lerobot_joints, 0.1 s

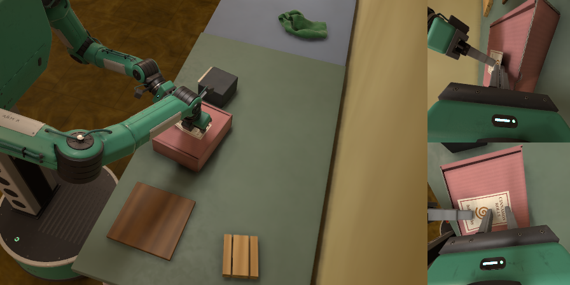R joints 82 1 -104 71 -90 54 -7, 614 170 82, 7 35 -94, 98 -21 -1, 29. L joints -8 23 -10 122 32 -43 87, 546 194 82, 81 -43 -41, -41 8 -91, 0. Torso joints 698. Base. Camera 886 -640 1113, -15 59 -79, 95 31 4
{"right_j1.pos": 82.2, "right_j2.pos": 0.7, "right_j3.pos": -103.6, "right_j4.pos": 71.0, "right_j5.pos": -90.1, "right_j6.pos": 53.9, "right_j7.pos": -7.4, "right_grip.pos": 26, "left_j1.pos": -7.7, "left_j2.pos": 23.5, "left_j3.pos": -10.1, "left_j4.pos": 122.0, "left_j5.pos": 31.6, "left_j6.pos": -42.5, "left_j7.pos": 87.4, "left_grip.pos": 0, "t1.pos": 697.7, "forward.pos": 0.0, "left.pos": 0.0, "turn_left.pos": 0.0}

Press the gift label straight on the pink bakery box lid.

{"right_j1.pos": 81.9, "right_j2.pos": 0.6, "right_j3.pos": -103.8, "right_j4.pos": 70.7, "right_j5.pos": -90.3, "right_j6.pos": 53.6, "right_j7.pos": -7.3, "right_grip.pos": 26, "left_j1.pos": -7.5, "left_j2.pos": 23.5, "left_j3.pos": -10.0, "left_j4.pos": 122.1, "left_j5.pos": 31.8, "left_j6.pos": -42.7, "left_j7.pos": 87.5, "left_grip.pos": 3, "t1.pos": 697.4, "forward.pos": 0.1, "left.pos": 0.2, "turn_left.pos": 0.0}
